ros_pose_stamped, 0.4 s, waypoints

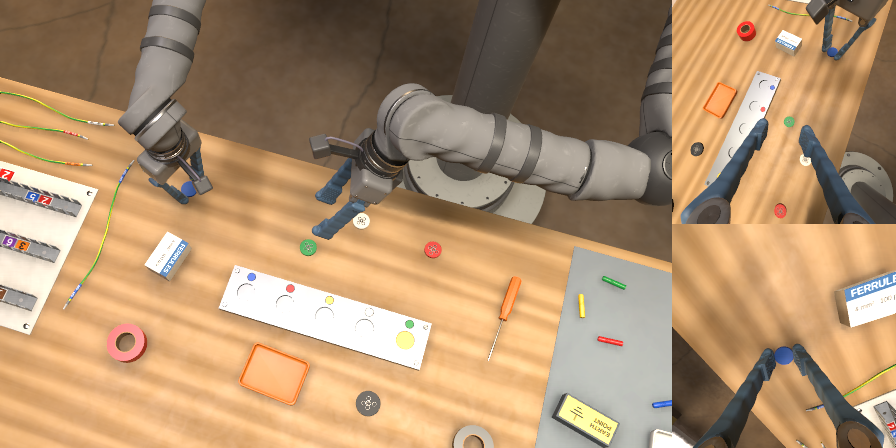R 674 -305 15, 0 0 -100, 100 -9 0, 28. L 622 -36 149, 39 -31 -86, -85 -49 -21, 50. Camera 945 208 1147, -29 -21 -93, -55 83 -1
right_pose: {position: {x: 0.6740, y: -0.3049, z: 0.0148}, orientation: {x: 0.739, y: 0.674, z: 0.000, w: 0.000}}
right_gripper: {position: 0.0280}
left_pose: {position: {x: 0.6220, y: -0.0356, z: 0.1489}, orientation: {x: 0.824, y: -0.504, z: 0.258, w: 0.032}}
left_gripper: {position: 0.0498}

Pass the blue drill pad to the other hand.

right_pose: {position: {x: 0.6745, y: -0.3025, z: 0.0288}, orientation: {x: 0.742, y: 0.670, z: 0.000, w: 0.000}}
right_gripper: {position: 0.0251}
